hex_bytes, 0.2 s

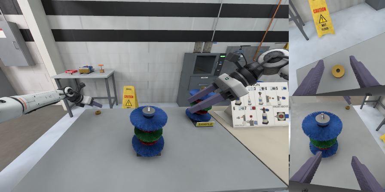R 207 216 365, -66 71 24, 34 0 94, 78. L -374 390 643, 18 71 68, 97 0 -25, 68. Base. Camera 469, 0 43 90, 100 0 0

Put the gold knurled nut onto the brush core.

8008008008008008006498037EC811800800800788800800800
